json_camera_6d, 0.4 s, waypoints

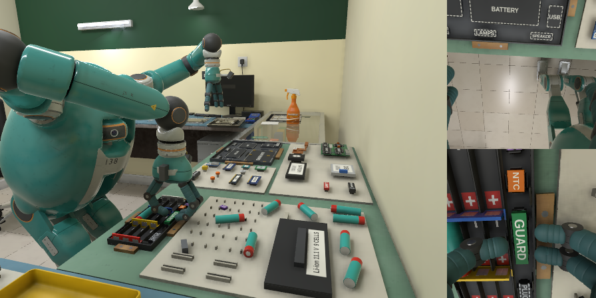R -114 154 703, -3 97 24, 95 10 -28, 23, tips 0 -21 130, 12 20 130, -12 19 131. L -40 -171 1231, 2 97 24, -29 23 -93, 126, tips 0 75 145, 12 -74 147, -12 -74 147. Base. Camera 327, -2 -97 -24
{"right": {"position": [-0.114, 0.154, 0.703], "rotation": [0.299, -0.219, 0.929, 0.954, 0.096, -0.284], "gripper": 0.023, "thumb": [0.000, -0.021, 0.130], "index": [0.012, 0.020, 0.130], "middle": [-0.012, 0.019, 0.131]}, "left": {"position": [-0.040, -0.171, 1.231], "rotation": [0.957, 0.054, -0.285, -0.289, 0.230, -0.929], "gripper": 0.126, "thumb": [0.000, 0.075, 0.145], "index": [0.012, -0.074, 0.147], "middle": [-0.012, -0.074, 0.147]}, "base": [0.000, 0.000, 0.000]}

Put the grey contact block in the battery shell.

{"right": {"position": [-0.111, 0.130, 0.685], "rotation": [-0.012, -0.230, 0.973, 1.000, 0.019, 0.017], "gripper": 0.023, "thumb": [0.000, -0.021, 0.130], "index": [0.012, 0.020, 0.130], "middle": [-0.012, 0.019, 0.131]}, "left": {"position": [-0.040, -0.171, 1.231], "rotation": [0.957, 0.054, -0.285, -0.289, 0.230, -0.929], "gripper": 0.126, "thumb": [0.000, 0.075, 0.145], "index": [0.012, -0.074, 0.147], "middle": [-0.012, -0.074, 0.147]}, "base": [0.000, 0.000, 0.000]}
